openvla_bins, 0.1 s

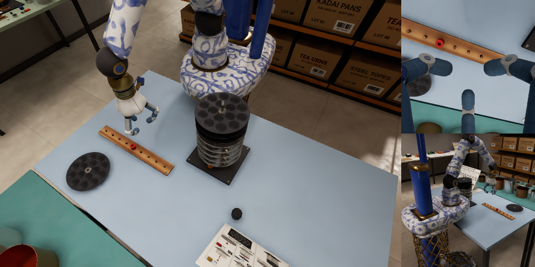R -206 -31 720, 4 57 82, 75 53 -40, 43, tips 0 -30 133, 26 15 133, -26 15 133. Base. Camera 1515, -3 -58 -82

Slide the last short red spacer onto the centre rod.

117 136 141 129 135 138 78 128 128 128 128 128 128 128 128 128 128 128 128
